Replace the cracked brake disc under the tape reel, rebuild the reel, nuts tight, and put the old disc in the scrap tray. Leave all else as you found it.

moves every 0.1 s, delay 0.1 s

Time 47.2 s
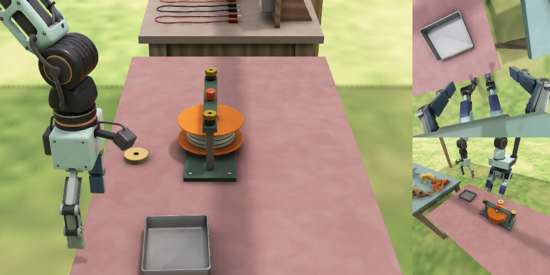C530 R447669469499600500493500400138e388537487

hold
B503502500
B511508500
B522516500
B533523500
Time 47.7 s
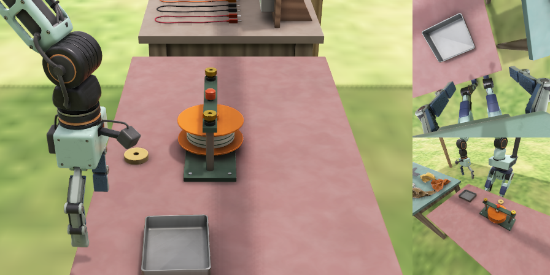C530 R450669470500600500493500400138e390537488

B540527500
B544531499
B545532499
B544531500
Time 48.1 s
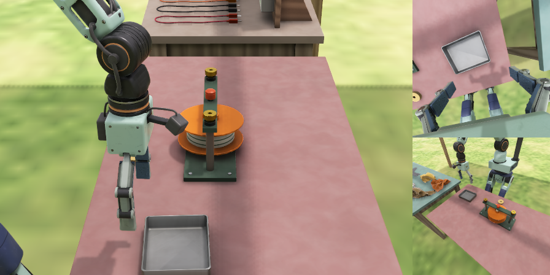C530 R469669481499600500493500400138e407537498

B540528500
B532522500
B524516500
B512508500
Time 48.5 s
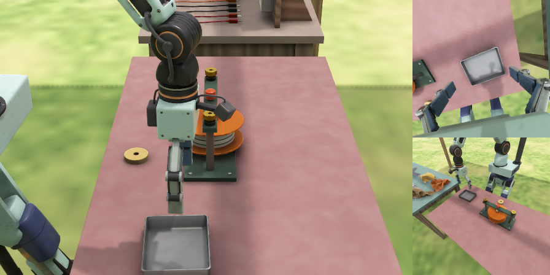C530 R486669492499600500493500400138e426537510

hold
hold
hold
hold
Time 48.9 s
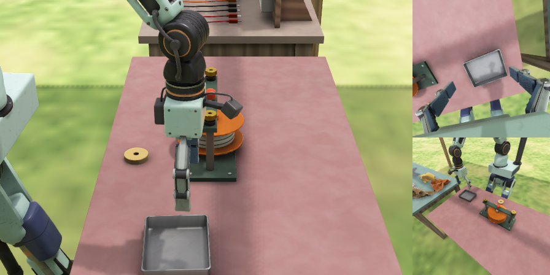C530 R487669493499600500493500400138e429537511

hold
hold
R500493501500504500500
R501485504500509500460
R502475515500514500460
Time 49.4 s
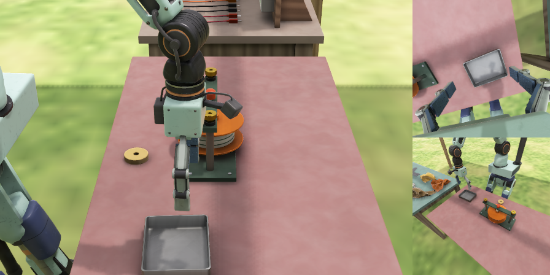C530 R487668493499600500491500400138e428536512

R503470528500517500460
R505472540500519500460
R507478547501519500460
R508484551501519501460
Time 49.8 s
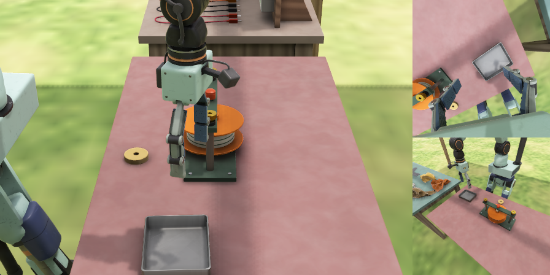C530 R489657504500600500467500406108e422532520

R508487553501519501460
R507491552501518500467
R508493554501519500500
R508495554500519500500
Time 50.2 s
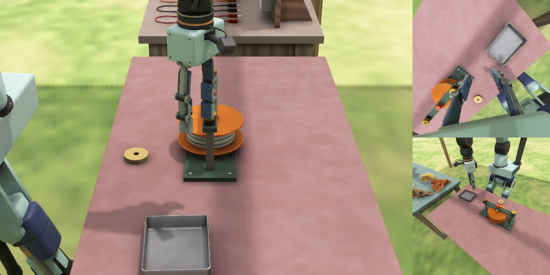C530 R492651526499600500442500419050e420530528

R508497554500519500500
R508497554501519500500
R507498553501519500500
R508499554501519500500
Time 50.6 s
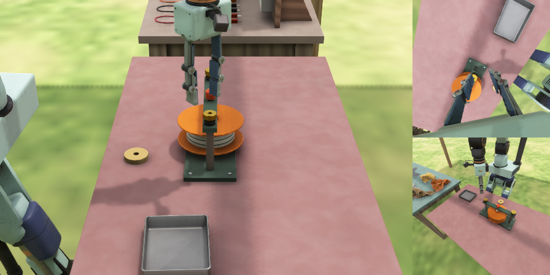C530 R495649550499600500421499439046e422531536

R508501553501519500500
R507504547501519500500
R505507537501518500500
R504508523501515500500
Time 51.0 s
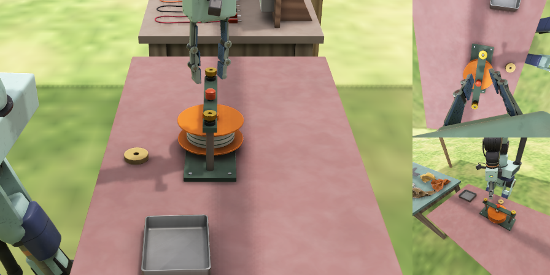C530 R497649572499600500407499463046e427535545

R502509512501511499500
R500506504501506499500
hold
hold
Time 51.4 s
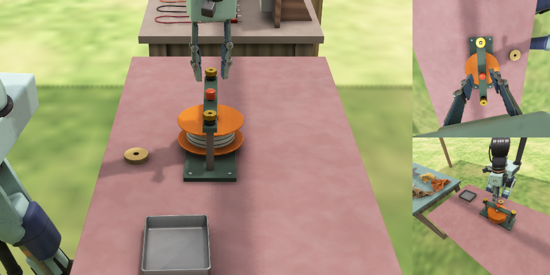C530 R498653579500600501402500480046e429537549

R501500499500500500500
hold
R500501501
R499503504
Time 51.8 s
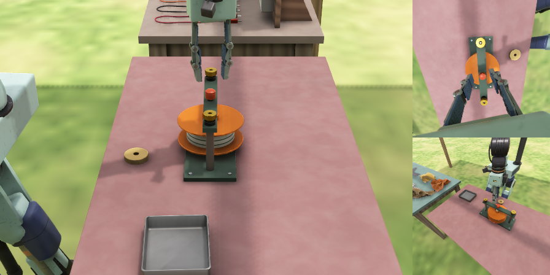C530 R498653579500600501402500480046e429537549

R499508508
R499516513
R499523515
R499525511
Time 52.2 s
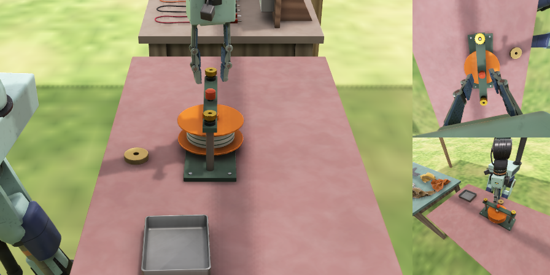C530 R498656582500600501402500480046e431538551

R500523505
R500517501
R500512500
hold
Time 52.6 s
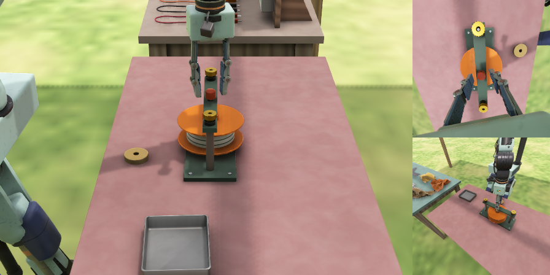C530 R498666585500600501402500480046e435542555

hold
R500500499500500500460
R500500499500500500460
R500500500500500500460
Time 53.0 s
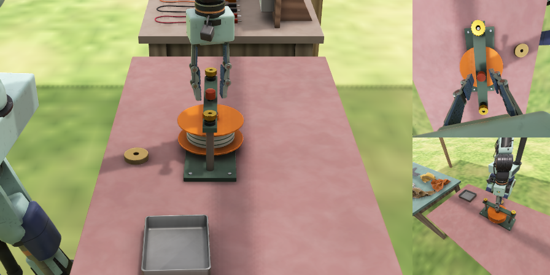C530 R498667585500600501402500480046e435543555

R500500500500500500460
hold
hold
hold
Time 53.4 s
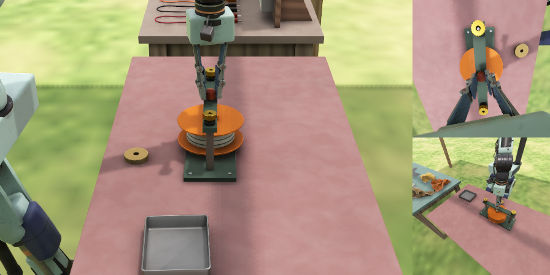C530 R498667585500600501402500480022e435543555

hold
hold
hold
R500496500
R500491500
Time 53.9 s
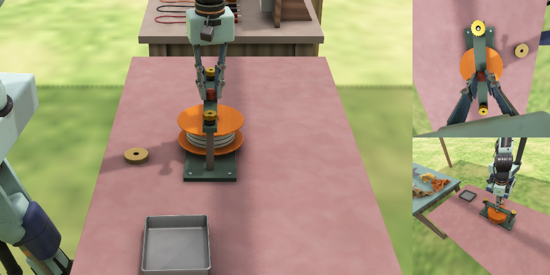C530 R498667585500600501402500480021e435543555

R500487500
R500487500
R500488500
R500491500
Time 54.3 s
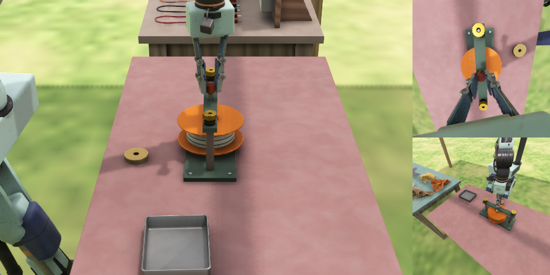C530 R498663585500600501402500480021e433541554

R500495500
R500498500
hold
hold
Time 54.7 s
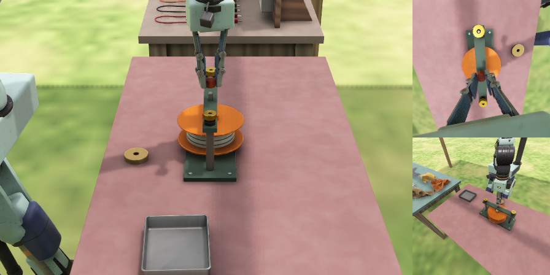C530 R498660585500600501402500480021e432540553

R496495502500503500500
R490491505500506500500
R477490512500509500500
R465493519500512500500
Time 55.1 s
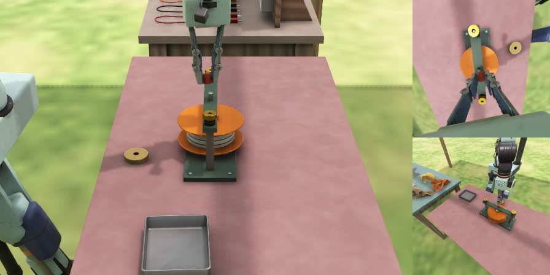C530 R495658586500600501401500486021e430539553

R459496523500513501500
R459500523500513501500
R465507519500513501500
R471514515500513501500
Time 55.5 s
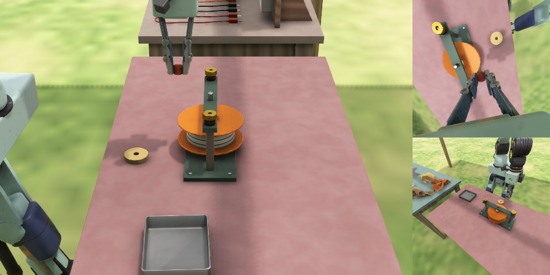C530 R477657595500600501400500505021e420534555

R479530511500513501500
R487544508501513500500
R492551505501513500500
R495551502500512500500
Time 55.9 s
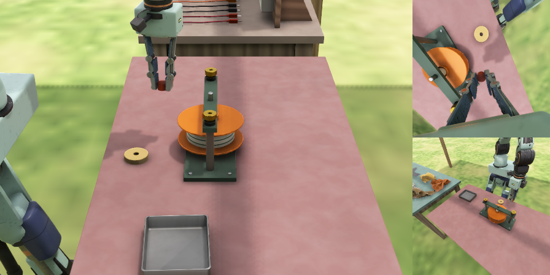C530 R469671600500600501403499525021e420536562

R497552502500510499500e525525521
R499550501500507499500e524526518
R500541500501504500500e520524516
R500532501e516519512
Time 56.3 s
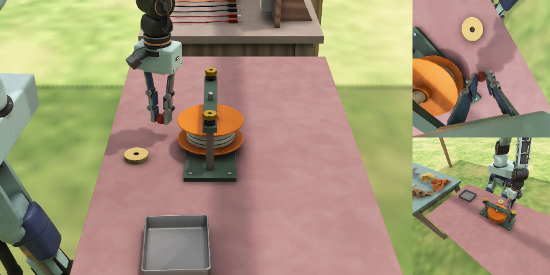C530 R468694600500600500408500538021e430547571

R500521500e511513507
R500513500e506508504
R500505500e502503502
Re502503501
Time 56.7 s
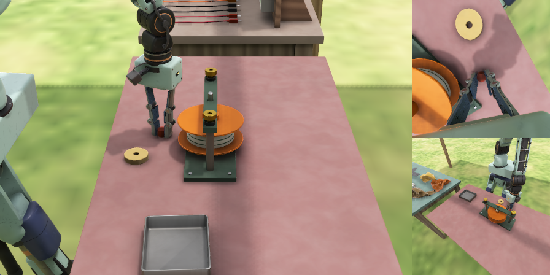C530 R468701600500600501408500539021e435553575

hold
R500505500500500500500
hold
hold
R500502500500500500519
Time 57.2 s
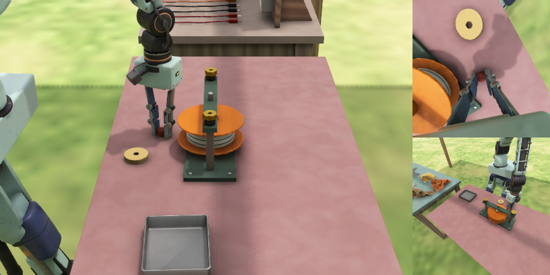C530 R468701600500600501408500539021e434553576

R500500500500500500524
hold
hold
R500499500
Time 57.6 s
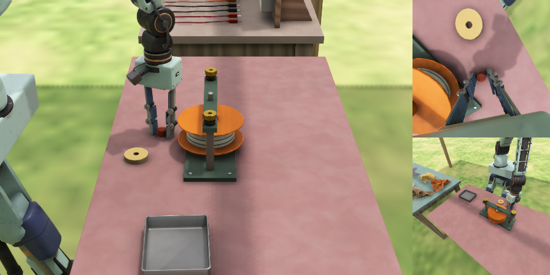C530 R468701600500600500408500539039e434553576

R500498500
R500492500500503500500
R500483500500506500500
R500469500500509500500
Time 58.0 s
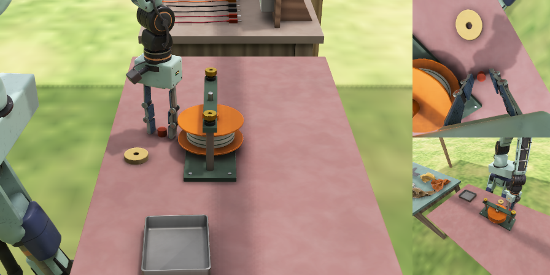C530 R468699600500600501408500540045e433552575

R501456500500512500504
R501448501500513500500e474473482
R503446501500513501500
R507446502500513501500
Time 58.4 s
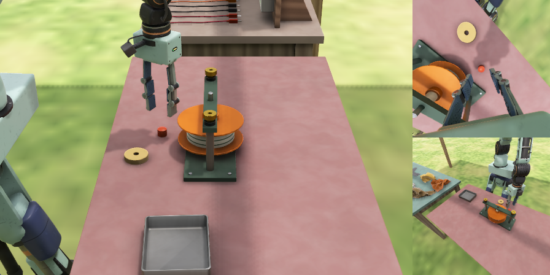C530 R468682600501600501416500555049e423542569

R510450504500512501500
R517461507499512500500
R525476510499513500500e499505511
R536490515500513501500e507516527
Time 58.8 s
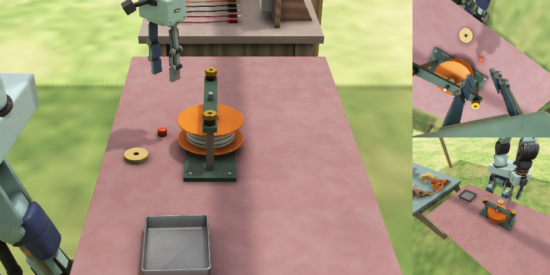C530 R473660602501600501428500570049e415535563

R544498518500512501500e514525536
R546504518500510500500e518530537
R542508517500508499500e520530529
R528515512
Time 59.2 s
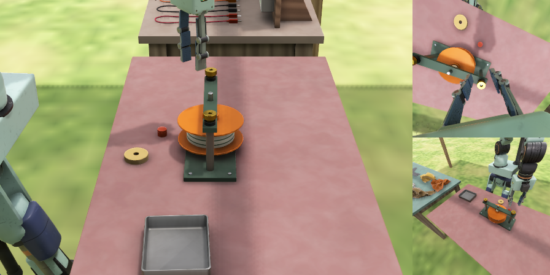C530 R490658609500600501442499582049e421545577

R514520505
R505519501
R501513501
R500507500
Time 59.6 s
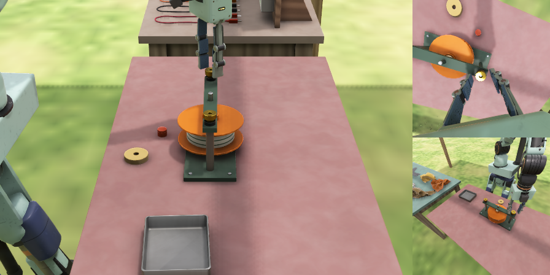C530 R498665613500600500445500584049e427553583

hold
hold
R500500500500500500460
R500500500500500500460
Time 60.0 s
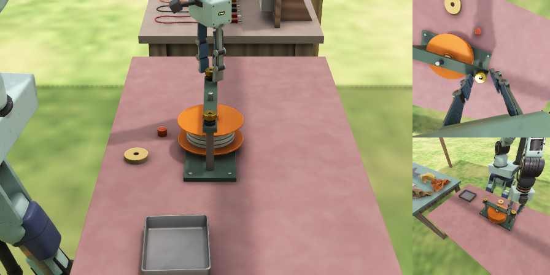C530 R498667613501600501445500584049e427553583

R500500500500500500460
R500500500500500500460
hold
hold
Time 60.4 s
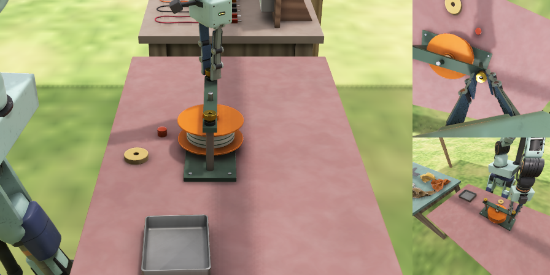C530 R498667613501600500445500584027e427553583

hold
hold
hold
hold
R499499501500482500500
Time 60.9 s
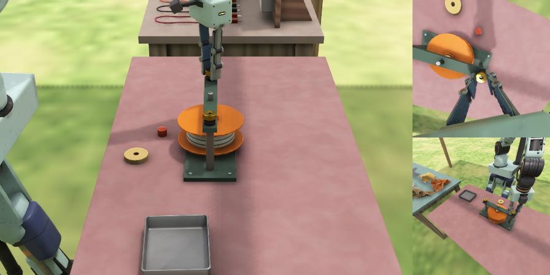C530 R498667613501600500445500584026e427553583

R499499501500463500500
R499499501500452500500
R499499501500447500500
R500499501500445499500
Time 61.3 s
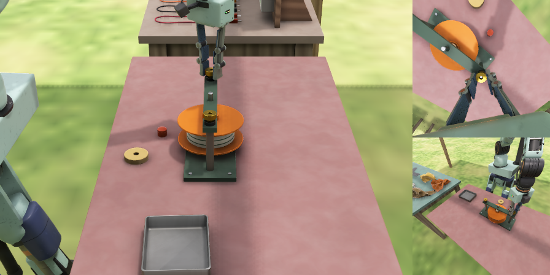C530 R498667613500600501414500551026e430552580

R500499501500444499500
R500499500500445499500
R500499500500446499500
R500499500500445499500
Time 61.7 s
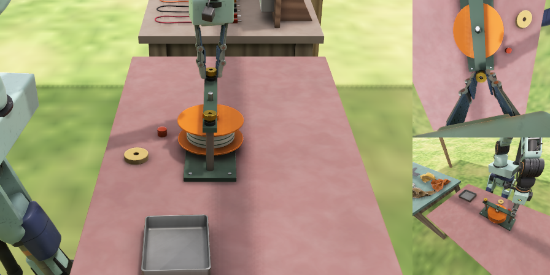C530 R498667613499600501404499471026e434551574

R500499500500445499500
R500499500501446499500
R500499500501445499500
R500499500501445499500
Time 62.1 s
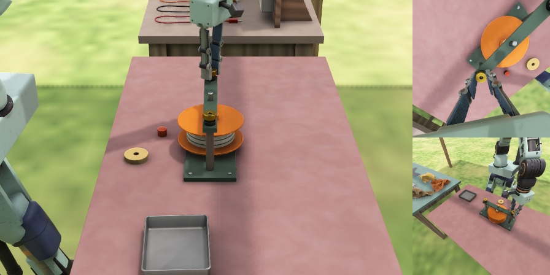C530 R498667613498600499456499410026e438551569

R500499500501445499500
R500499500501446499500
R500499500501446499500
R500498500501444499500
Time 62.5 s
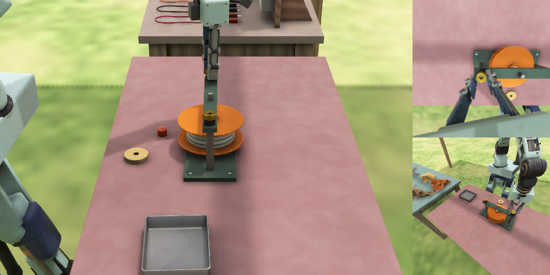C530 R498667613499600498536499407026e442552564

R500498500501445500500
R500498500501446500500
R500498500501445500500
R500498500501445500500
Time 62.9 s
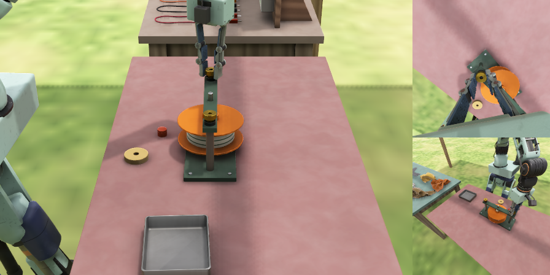C530 R498667613500600498593499464026e445553559

R500498500501446500500
R500498500501446500500
R500498500500445500500
R500498500500446500500
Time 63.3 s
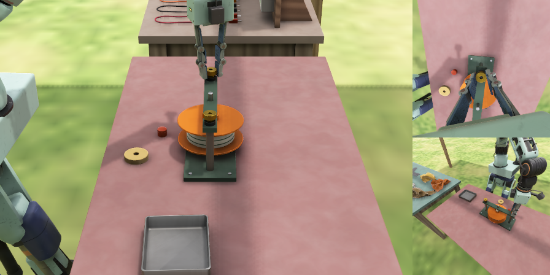C530 R498667613501600499590500544026e449555553

R500498500500445500500
R500498500500445500500
R500498499500445500500
R500498499500445500500
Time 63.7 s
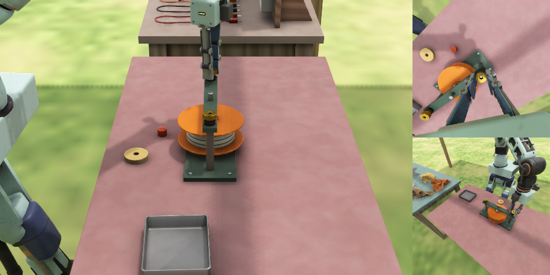C530 R498667613501600500528500596026e454558548

R500498499500446500500e511511485
R500498499500453500500
R500498499500463500500
R500498499500478500500
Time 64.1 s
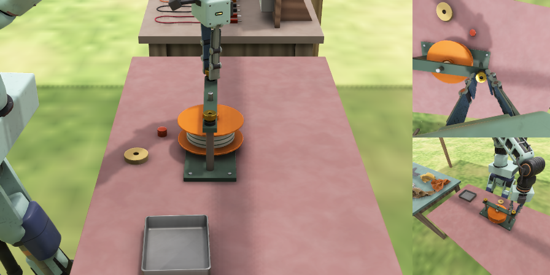C530 R498667613500600500453500588026e458562542

hold
hold
hold
R500499499500501500511
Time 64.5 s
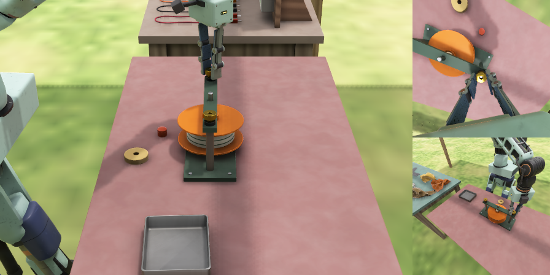C530 R498667613500600501437500578026e459563541

R500500499500504500500
R499500499500519500500
R499501500500536500500
R499501500500547500500
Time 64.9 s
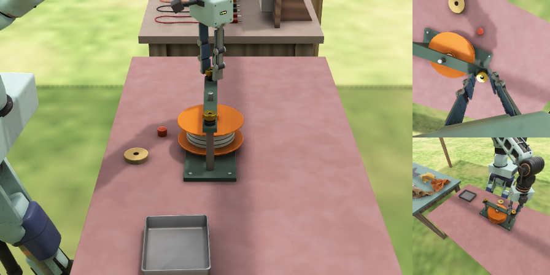C530 R498667613501600501447500585037e458562542

R500500500500553500500
R500500500500555500500
R500500501500555500500
R499500500500554501500
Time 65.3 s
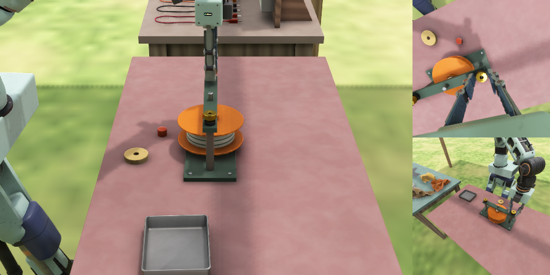C530 R498667613501600500520500598037e454558547

R500500500500554500500
R500499500500555500500
R500499501500555500500
R500500500501555500500
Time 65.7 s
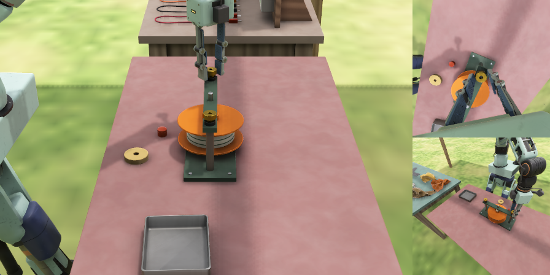C530 R498667613501600499585500553037e450555553

R500500500501555500500
R500500500500554501500
R500500501500555501500
R500500500500555500500
